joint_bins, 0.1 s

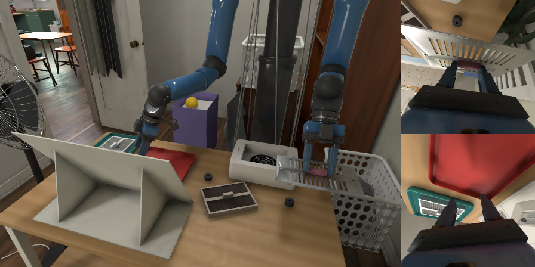R joints 20 6 86 -17 -76 36, 486 -430 64, 16 -36 -92, 81 58 -8, 56. L joints -11 -1 106 -7 -69 12, 550 148 153, 59 0 -81, -1 100 0, 49. Torso joints 769. Base. Camera 1150 4 562, -83 -25 -49, -29 96 0

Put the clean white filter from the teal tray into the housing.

133 131 122 120 131 139 152 128 128 128 128 128 128 107 128 128 128 128
